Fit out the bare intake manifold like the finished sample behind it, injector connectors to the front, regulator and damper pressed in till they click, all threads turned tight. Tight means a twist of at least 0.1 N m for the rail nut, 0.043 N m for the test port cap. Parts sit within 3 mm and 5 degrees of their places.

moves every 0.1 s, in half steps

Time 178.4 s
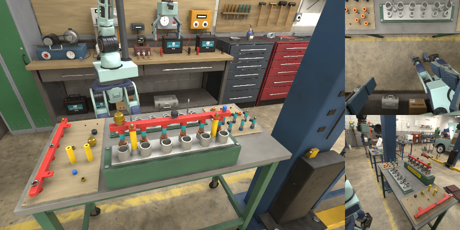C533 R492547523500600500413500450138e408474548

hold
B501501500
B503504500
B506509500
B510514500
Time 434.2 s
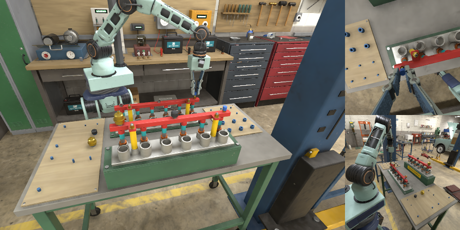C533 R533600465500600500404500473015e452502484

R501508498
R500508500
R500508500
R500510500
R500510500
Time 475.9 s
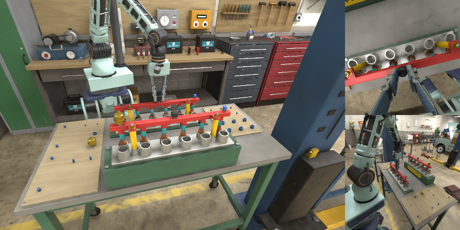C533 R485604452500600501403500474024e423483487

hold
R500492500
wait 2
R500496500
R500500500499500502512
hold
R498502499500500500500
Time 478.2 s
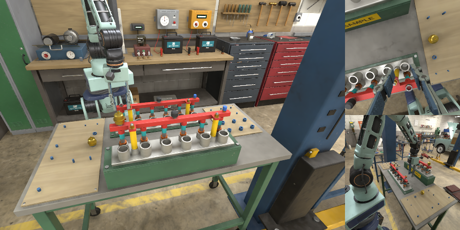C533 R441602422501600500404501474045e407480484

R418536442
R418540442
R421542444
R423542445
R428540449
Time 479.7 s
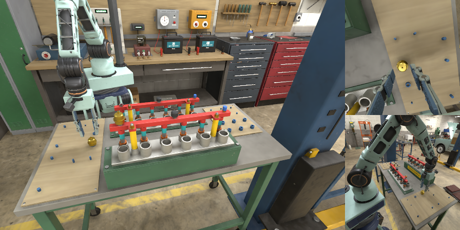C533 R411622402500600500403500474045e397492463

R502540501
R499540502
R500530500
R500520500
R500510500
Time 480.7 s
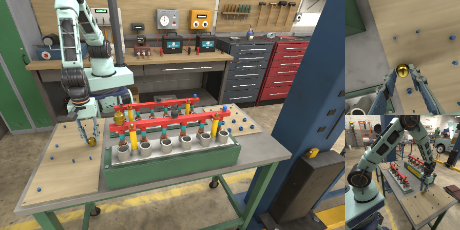C533 R411631402500600500403500474031e398496458

R500500500500500500463
R500500500
hold
hold
hold
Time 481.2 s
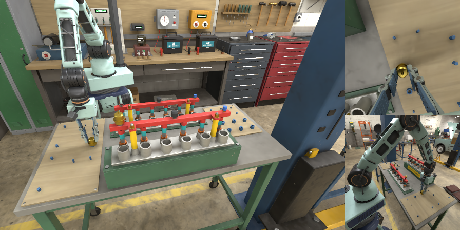C533 R411631402500600500403500474028e398496458

R500480500
R503460503
R516442524
R529434544
R542426556
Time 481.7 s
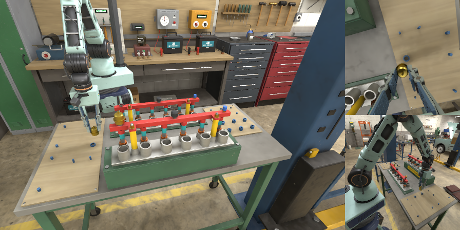C533 R416618408500600499403500474028e399489467

R547426565
R548428567
R546430567
R549430570
R551438571
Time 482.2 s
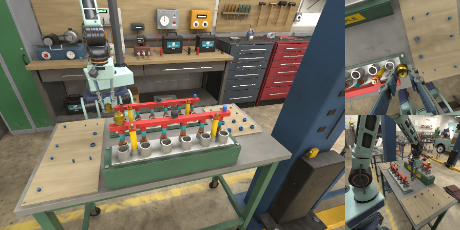C533 R429599427500600499403500474028e401477490

R549458570
R547480565
R535502547
R521514528
R509512510
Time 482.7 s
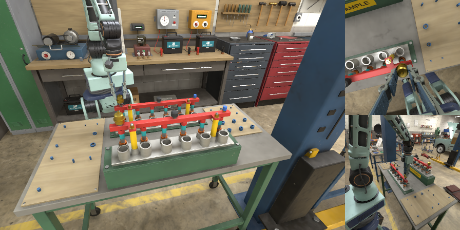C533 R439596440500600500404500474028e402475500

hold
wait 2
R500500500
R499504502
R499508502
R500510500
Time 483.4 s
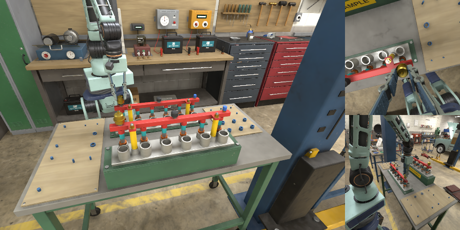C533 R439597440500600500404500474028e402475499

R500510500
R500508500
R500508500
R500510500
R500510500
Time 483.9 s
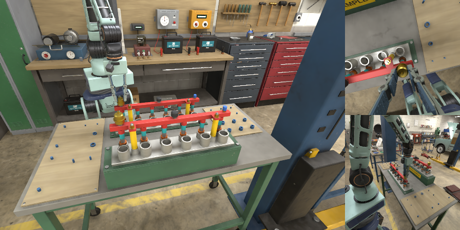C533 R439600440500600500404500474028e403475498

R500516500
R500520500
R500522500
R503526499
R502502496
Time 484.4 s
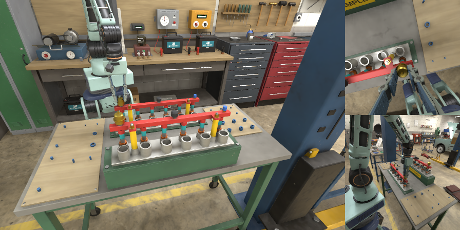C533 R439600440500600500403500474028e403475497

R501502498
hold
hold
hold
hold
R503498499
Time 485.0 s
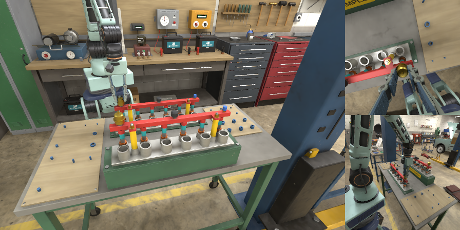C533 R439600440500600500404500474028e403475498

R503494499
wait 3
R501496498
R501500498500500500512
R501502498
hold
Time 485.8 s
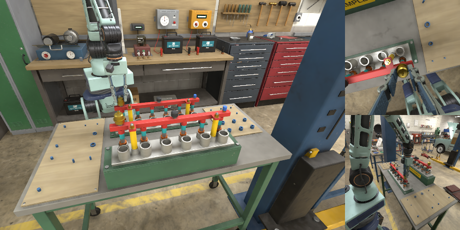C533 R439600440500600500403500474035e403475498

hold
R499500502
hold
hold
R500470500
R500446500
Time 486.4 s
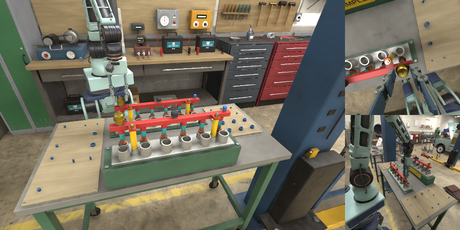C533 R439600440500600501404500474040e402475499

R500458500
R500486500
Re510498506
hold
Re510500506
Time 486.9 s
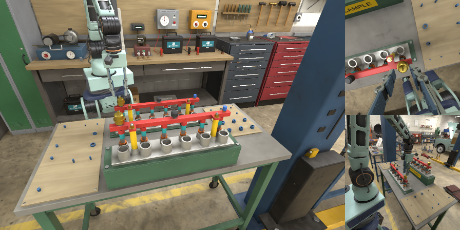C533 R439592440500600500404500474040e403474503

hold
Re510500506
hold
hold
Re510500506
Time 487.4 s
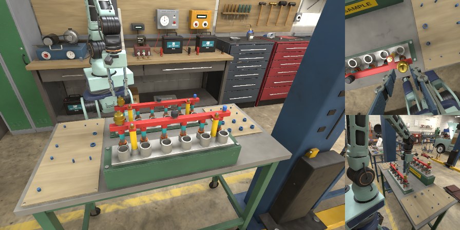C533 R439592440500600500404500474040e405474504

hold
R502498501499500502519e510500508
R495472507e487496521
R495436517e455490536
R491422527
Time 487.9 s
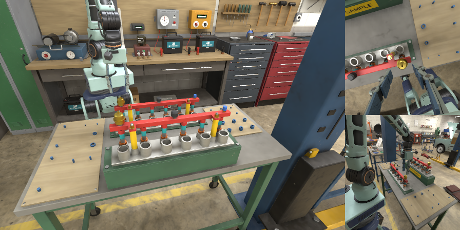C533 R438586442500600500404500474059e402473509

R490432530500500500500
R493452527
R494466519
R498482510
hold
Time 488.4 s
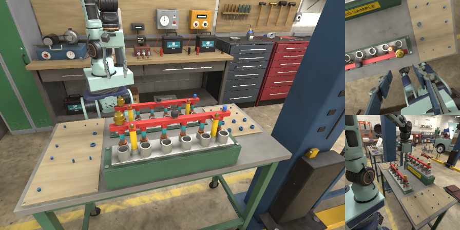C533 R436573448500600499404500474059e392472517

hold
R500500500
hold
hold
hold
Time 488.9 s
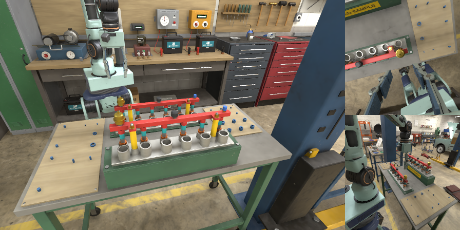C533 R437573448499600500404499474059e392472517

hold
hold
hold
hold
hold
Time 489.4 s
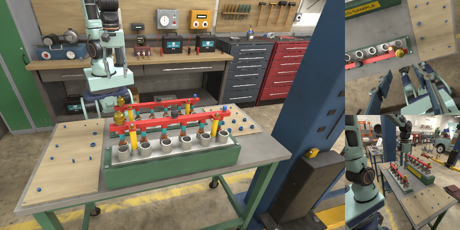C533 R437573448500600500404500474059e392472517

done
